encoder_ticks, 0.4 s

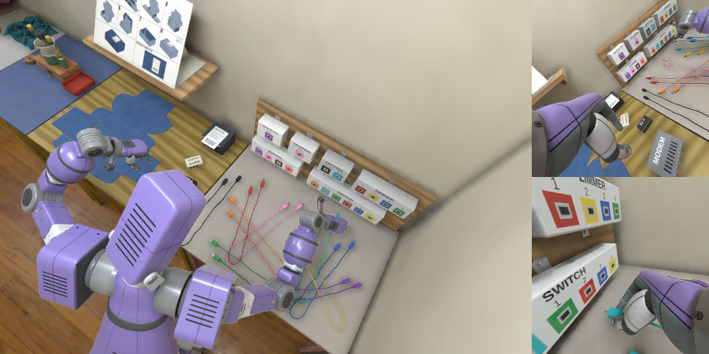R joints 51 37 5 86 -6 -78 103, 577 -554 61, 61 -11 -79, -18 -98 0, 4, tips 16 34 124, 16 60 125, 6 45 64, -10 43 57. L joints 84 59 -22 122 82 -94 15, 459 219 263, 0 -1 -100, -82 57 0, 15, tips 15 -25 124, 15 -68 125, 6 -43 75, -10 -40 67. Torso joints 387. Base. Camera -33 -281 1251, 51 5 -86, 27 -96 10
2626,2467,2099,3026,1983,1155,3225,4,16,34,124,16,60,125,6,45,64,-10,43,57,3003,2714,1801,3440,2985,975,2216,15,15,-25,124,15,-68,125,6,-43,75,-10,-40,67,387,0,0,2048

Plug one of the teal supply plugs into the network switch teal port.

2700,2401,2031,3072,1871,1013,3272,0,17,47,120,17,47,120,6,45,63,-10,43,56,3003,2714,1801,3439,2985,975,2216,16,15,-25,125,16,-68,126,6,-43,74,-10,-40,67,387,0,0,2048
